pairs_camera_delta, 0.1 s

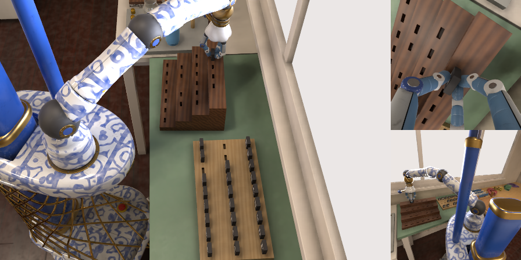R 70 -281 1509, -9 55 83, 100 5 7, 10, tips 0 -18 147, 7 7 145, -7 8 145. Base. Camera 1218, 1 -58 -81

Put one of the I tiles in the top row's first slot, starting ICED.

position x=+0 y=+0 z=+0 grip=+3 thumb thumb_x=+0 thumb_y=-2 thumb_z=+0 index index_x=+2 index_y=+1 index_z=+0 middle middle_x=-2 middle_y=+1 middle_z=+0 | base forward=+0 left=+0 turn_left=+0.0
